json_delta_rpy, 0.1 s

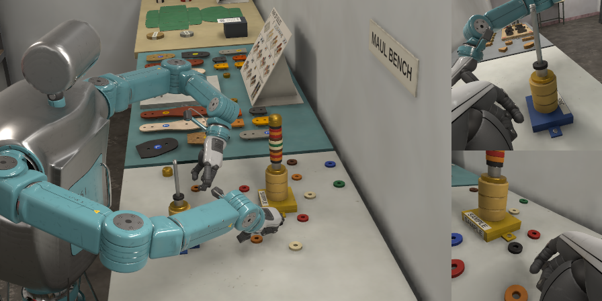R 566 56 20, -32 38 -87, 75 66 2, 29, tips 16 16 107, 16 78 108, 6 43 74. L 384 163 84, -43 -25 -86, -48 88 -2, 29, tips 16 -16 107, 16 -77 107, 6 -43 74. Base. Camera 844 -1277 902, -23 87 -43, 97 23 -5

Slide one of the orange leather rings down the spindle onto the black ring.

{"right": {"grip": 0.31}, "left": {"position": {"x": -5.1, "y": 22.0, "z": -7.5}, "rotation": {"roll": -0.1, "pitch": -0.1, "yaw": -1.6}}}
